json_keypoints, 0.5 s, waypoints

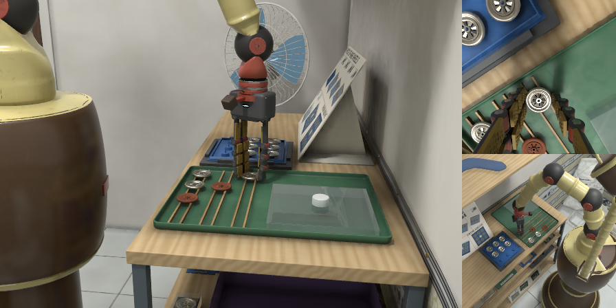R 526 32 32, 0 0 -100, 74 -67 0, 42. Camera 394 -990 388, 8 95 -30, 100 -8 0
{"arm": {"points": [525.6, 32.3, 151.9, 502.6, 53.0, 31.8, 548.6, 11.0, 31.9]}}

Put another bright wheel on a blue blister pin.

{"arm": {"points": [517.5, 57.3, 195.9, 499.5, 75.8, 75.8, 535.9, 37.9, 76.0]}}
